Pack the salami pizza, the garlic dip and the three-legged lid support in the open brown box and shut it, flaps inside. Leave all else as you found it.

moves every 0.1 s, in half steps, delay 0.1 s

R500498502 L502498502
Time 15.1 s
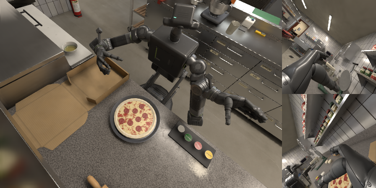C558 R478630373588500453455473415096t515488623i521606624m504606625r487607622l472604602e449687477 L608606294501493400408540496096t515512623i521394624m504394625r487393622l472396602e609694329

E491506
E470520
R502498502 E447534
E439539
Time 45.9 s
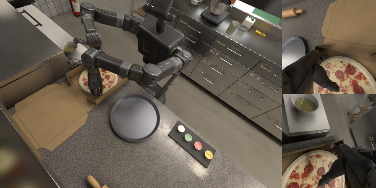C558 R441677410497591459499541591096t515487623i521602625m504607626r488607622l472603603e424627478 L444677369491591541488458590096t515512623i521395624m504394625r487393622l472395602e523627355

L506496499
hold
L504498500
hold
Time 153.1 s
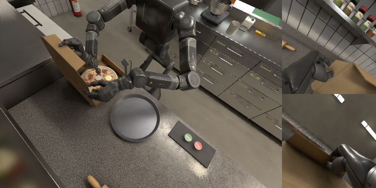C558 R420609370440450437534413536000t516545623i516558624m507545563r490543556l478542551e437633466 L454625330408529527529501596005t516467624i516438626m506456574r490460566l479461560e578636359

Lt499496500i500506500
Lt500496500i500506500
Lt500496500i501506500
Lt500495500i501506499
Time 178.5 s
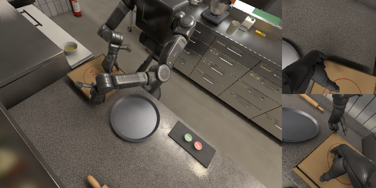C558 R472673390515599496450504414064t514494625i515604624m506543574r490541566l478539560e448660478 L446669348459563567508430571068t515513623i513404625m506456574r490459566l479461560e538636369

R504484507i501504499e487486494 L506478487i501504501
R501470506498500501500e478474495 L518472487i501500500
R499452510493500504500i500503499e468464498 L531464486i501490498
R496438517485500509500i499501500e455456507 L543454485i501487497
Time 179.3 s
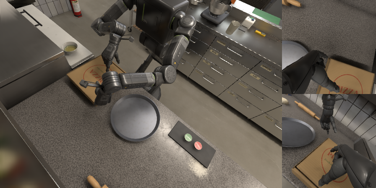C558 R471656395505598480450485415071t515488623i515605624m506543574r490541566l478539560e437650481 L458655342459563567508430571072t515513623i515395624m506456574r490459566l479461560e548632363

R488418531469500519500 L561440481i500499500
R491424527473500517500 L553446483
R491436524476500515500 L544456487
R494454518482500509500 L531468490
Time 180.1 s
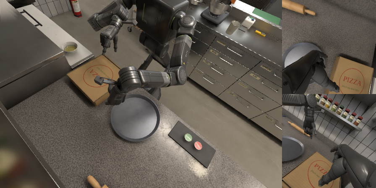C558 R467636401491589455454457422071t515488623i515605623m506543574r490541566l478539560e432647485 L473642336459562567508430571072t515512623i515394624m506456574r490459566l479461560e556628359

hold
hold
hold
hold
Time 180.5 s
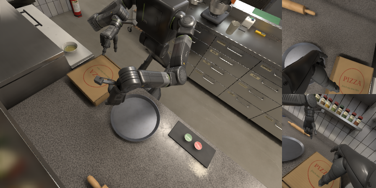C558 R467636400491589456454457422071t515488623i515605623m506543574r490541566l478539560e433647485 L473642336459562567508430571072t515512623i515394624m506456574r490459566l479461560e556628359

hold
hold
hold
hold
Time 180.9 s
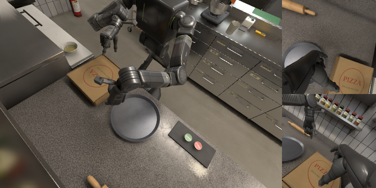C558 R467636400491589456454457422071t515488623i515605623m506543574r490541566l478539560e433647485 L472642336459562567508430571072t515512623i515394624m506456574r490459566l479461560e556628359

hold
hold
hold
hold
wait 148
done
